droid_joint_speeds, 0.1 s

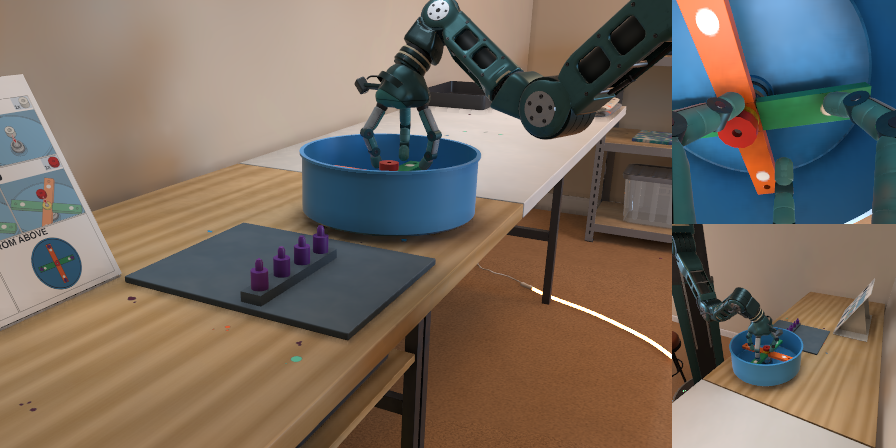R joints -25 38 85 39 -105 126, 506 268 97, -1 0 -100, 10 -100 0, 75, tips 0 -46 153, 40 23 153, -40 23 152. Torso joints 624. Base. Camera -634 683 370, 92 -24 -31, -25 -97 1

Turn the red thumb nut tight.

[-0.19, -0.03, 0.01, -0.07, 0.11, 0.13, 0.50, 0.000, -0.011, 0.001, 0.000, 0.000, 0.000, 0.000, 0.000, 0.000, 0.000, 0.000, 0.000, 0.00]
